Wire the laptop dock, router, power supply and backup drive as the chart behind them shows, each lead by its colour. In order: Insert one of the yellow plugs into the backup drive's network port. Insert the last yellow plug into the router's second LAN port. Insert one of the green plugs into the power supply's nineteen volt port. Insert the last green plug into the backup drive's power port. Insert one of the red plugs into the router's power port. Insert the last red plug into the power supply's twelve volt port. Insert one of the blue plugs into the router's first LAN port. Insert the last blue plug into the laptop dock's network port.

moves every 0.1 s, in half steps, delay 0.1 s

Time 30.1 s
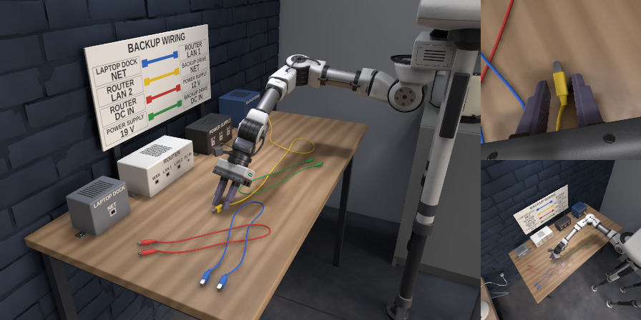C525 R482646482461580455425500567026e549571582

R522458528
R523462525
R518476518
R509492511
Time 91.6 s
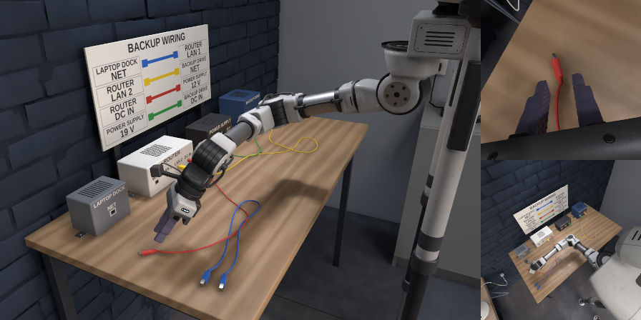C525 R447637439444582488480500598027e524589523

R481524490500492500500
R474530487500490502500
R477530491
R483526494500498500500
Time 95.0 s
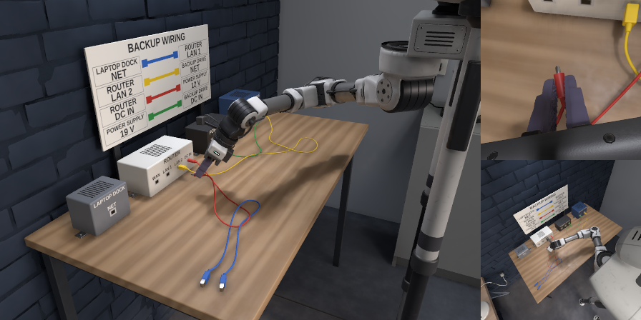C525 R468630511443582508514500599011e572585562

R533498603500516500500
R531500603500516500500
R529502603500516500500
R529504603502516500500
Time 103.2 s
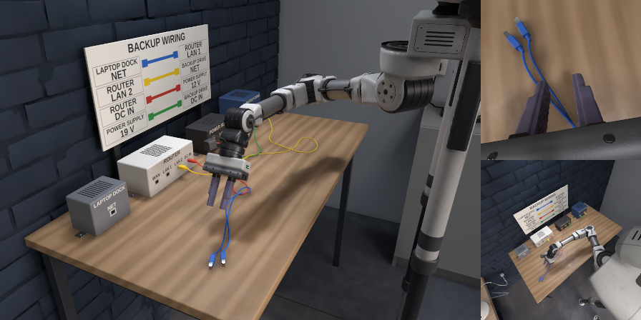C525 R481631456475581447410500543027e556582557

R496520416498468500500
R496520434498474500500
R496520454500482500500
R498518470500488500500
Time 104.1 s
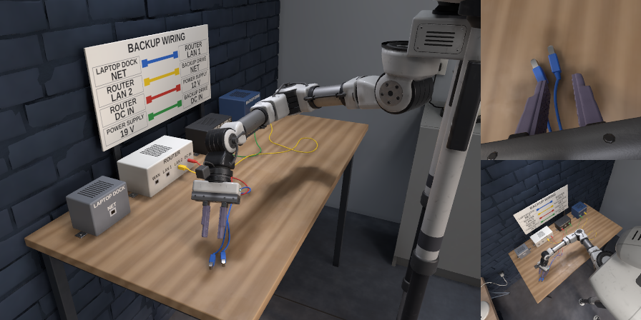C525 R479637436489580442402500518027e538586543

R501504494504498500490
R500506486510496499500
R499512478516496498500
R499516472520494498500
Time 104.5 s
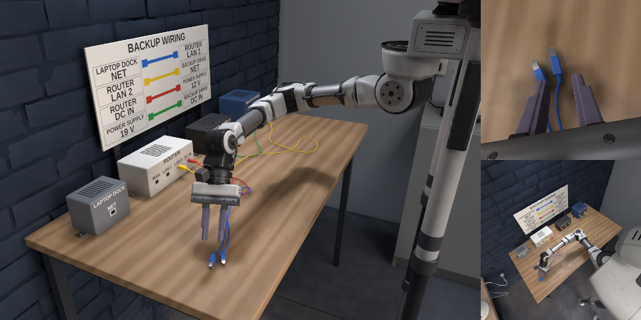C525 R479638433492584447401500516027e534583539

R498518470524494497500
R500518470522494497500
R499520476514496498500
R498524484
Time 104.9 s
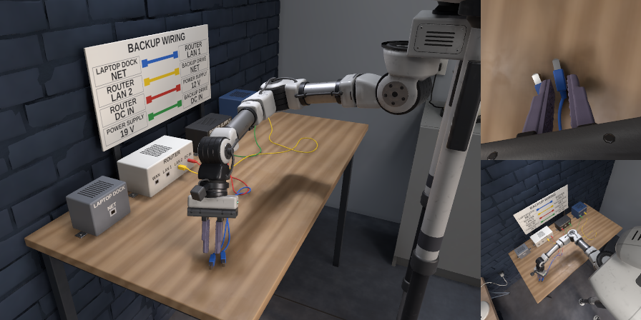C525 R479643427496591459401500511017e524578529

R499522492
R500518496
R500510496
hold
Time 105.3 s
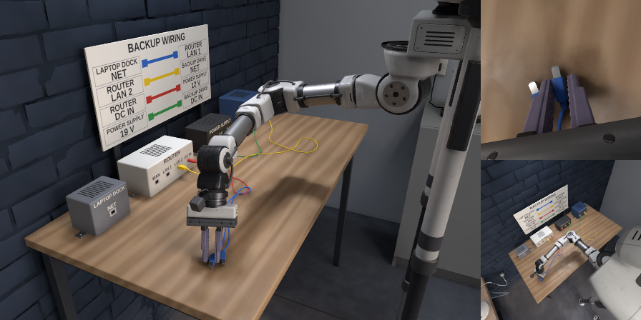C525 R479646426496591460401500511017e524580528

hold
R500498500500500502484
hold
R500500500500500500500
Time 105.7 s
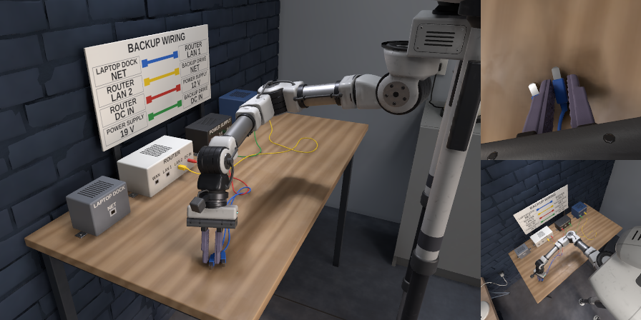C525 R479646425495591460401500512017e524580528

hold
hold
hold
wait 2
R494492503500506500500
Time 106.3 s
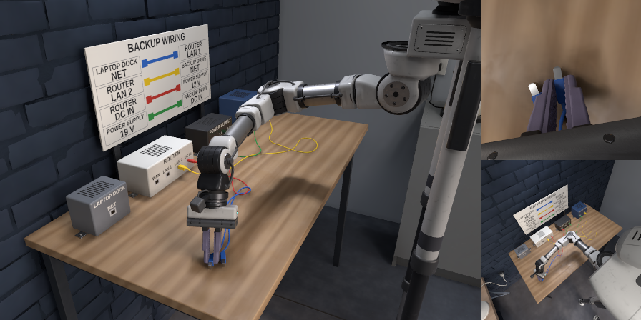C525 R479646425495591460401500512011e524580528

R487486508500514500500
R474484515500522500500
R462490521500526500500
R455498524500528500500
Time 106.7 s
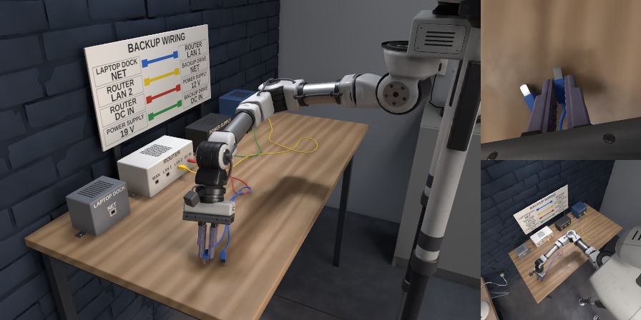C525 R475644428490591461403500524011e524579529

R456506522500528500500
R468512516500524500500
R481516510500518500515
hold
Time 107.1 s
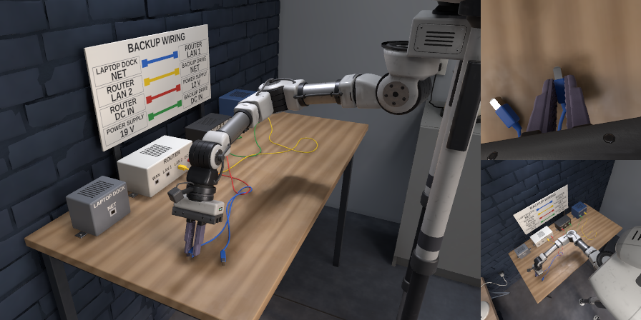C525 R467645432483591463409500542011e524579529

R498504502
hold
hold
hold
R503484506
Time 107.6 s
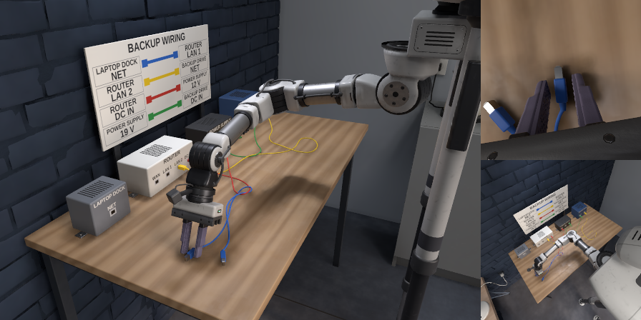C525 R466646432482591463410500544026e524579529

R508466513498500502500
R511458523491502505500
R516460530483500508500
R516470530481500508500
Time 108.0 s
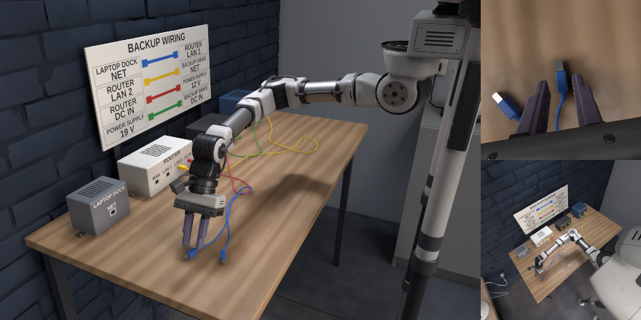C525 R468640435480590461410500544026e527578533

R513482527483500506500
R508496517487500506500
R503504508493500505500
R500506502496500502500
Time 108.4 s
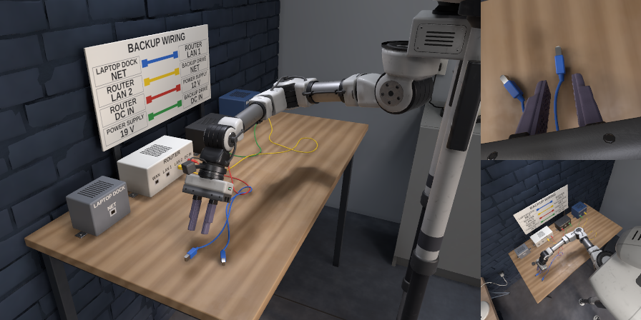C525 R471636441475583450410500544026e538582544

hold
hold
hold
R499502492509502505500
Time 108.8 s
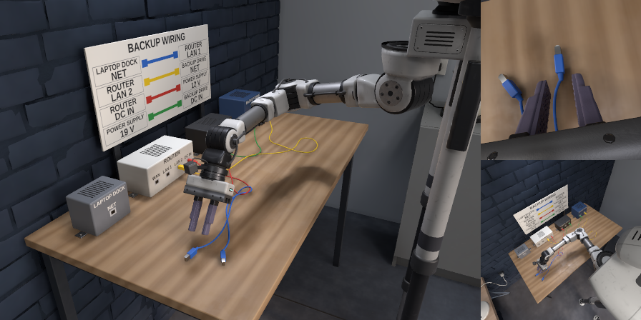C525 R471637441474582449410499544026e538582544

R498504484518504512496
R497506478522506515500
R495508478524508517492
R494510481526508517500
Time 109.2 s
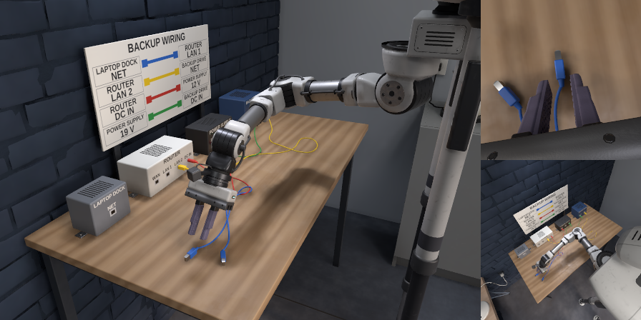C525 R470638438465585461413486546018e534579540

R494510481527508519500
R496514482525508519500
R496516484524508517500
R497518490522508517500
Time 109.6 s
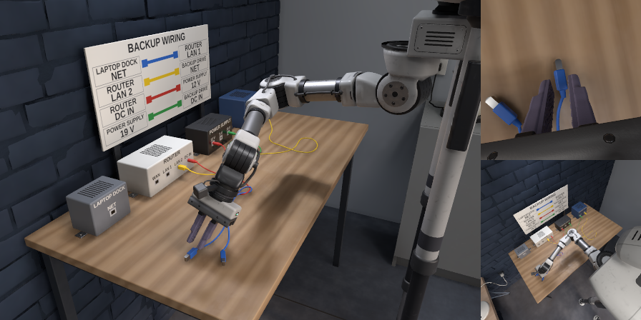C525 R468641433450585482420463547018e523576529

R499518494520506516500
R500520498511504509500
R498520500
R497514504502500500500
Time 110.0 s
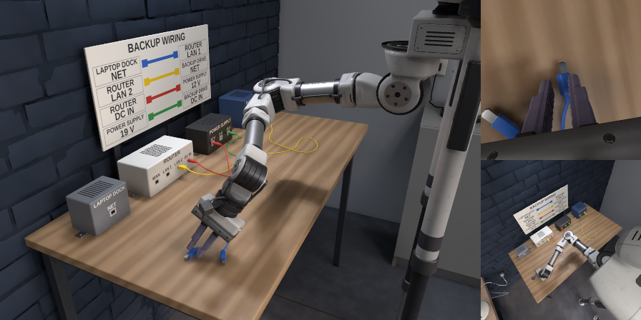C525 R468644432444582492425453546018e520577523

R493510505
R489510507
R489510507
R493510505
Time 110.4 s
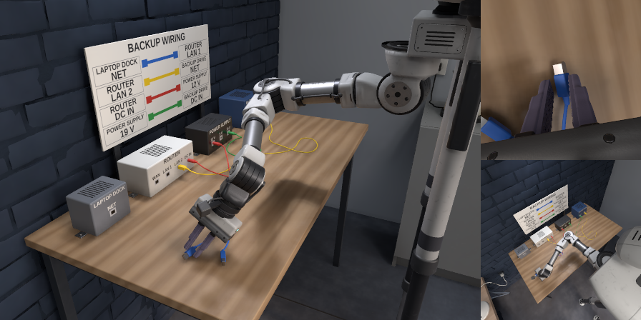C525 R466644433443582492425452545019e520577523

R491510505500500498496
hold
R491510505
hold
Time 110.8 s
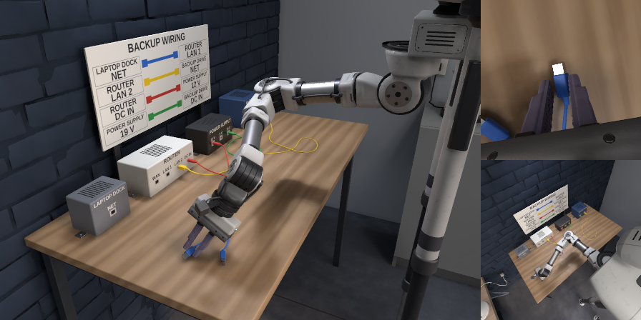C525 R466645434444583492424453545019e520577524

R494508503
hold
R494508503498500498500
R493508505487498492500
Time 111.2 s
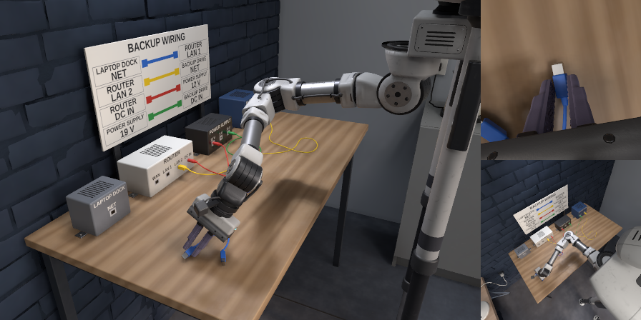C525 R466645434444583492424453545016e520577524

R491510505476494483500
R491510505469494480500
R491508505469496480500
R491508505469498480500
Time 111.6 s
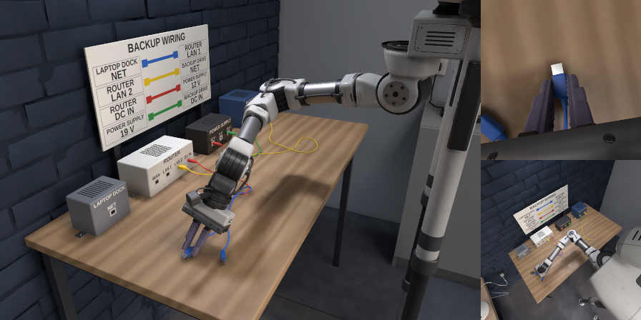C525 R465645434456586474417472549015e525579530

R491508505469498482500
R493506505472498483500
R495506505476500485485
R494504503485500492500
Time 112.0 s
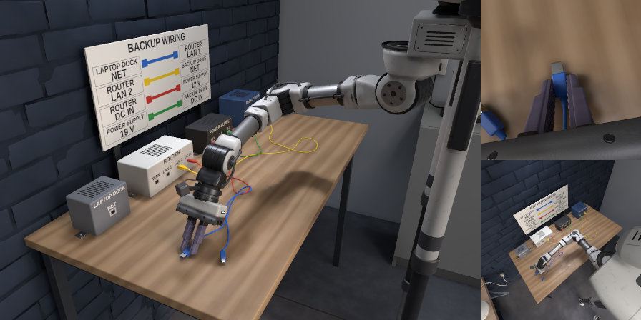C525 R464646435469583454414496551015e531584536

hold
hold
hold
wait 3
R498486500500504500500
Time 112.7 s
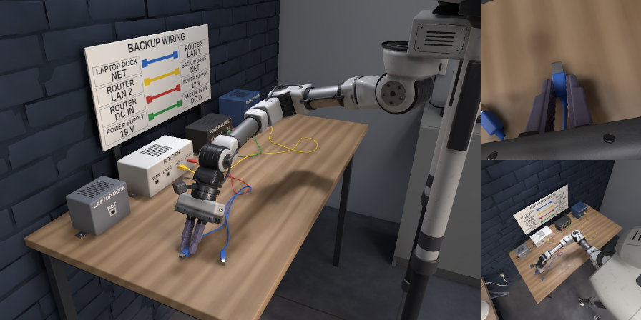C525 R464646435471582451414500551014e533586537

R499468506500508500500
R499446528500524500500
R499434555500540500500
R498442579500548498500
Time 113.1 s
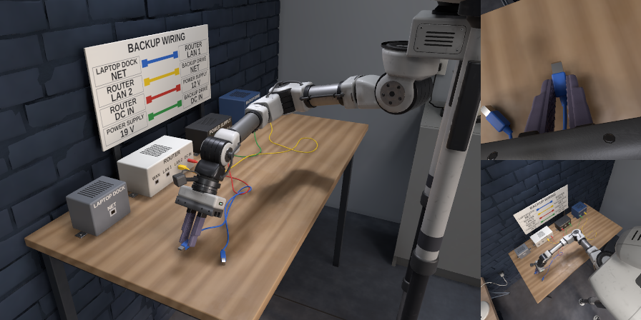C525 R464640438466582454419499559014e534582539

R495458591500550498500
R492470598500550500500
R491478602500550500500
R489484604500550500500
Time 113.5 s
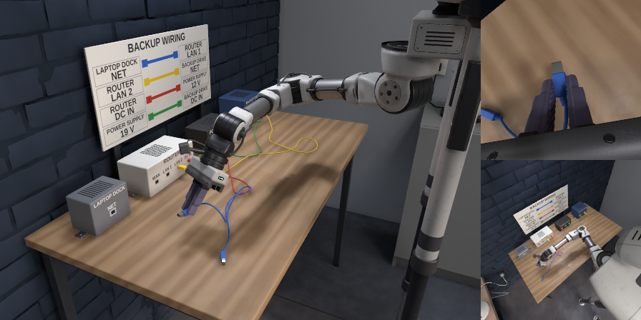C525 R463630457452582469446500584014e543579549

R487490604500550500500
R487496604500550500500
R485500605500552500500
R481506605502552500500
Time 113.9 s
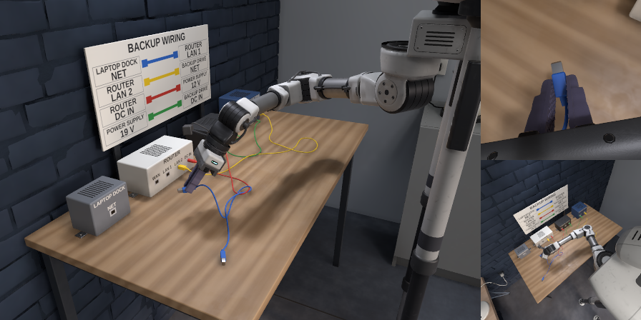C525 R460627483443582492486500599014e554580556

R477512604502550500500
R472522600500550500500
R467530593500550500500
R468534570502542500500
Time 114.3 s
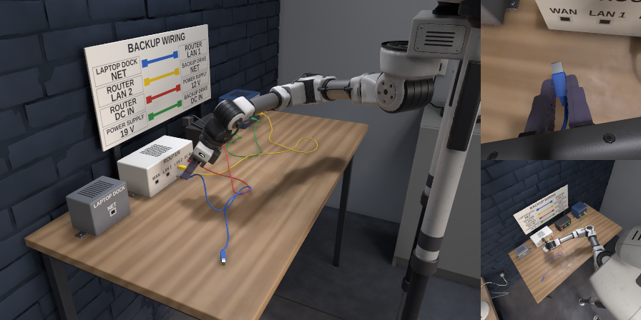C525 R456630503444582511520501598014e556582556

R472532548502532500500
R477526529500522500500
R484518514500514500500
R493510505
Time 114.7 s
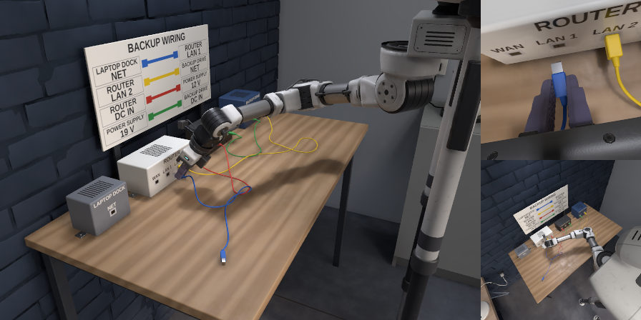C525 R450637515449582525544500590014e553586553

hold
R500500500500500502500
hold
R500500500500500500500
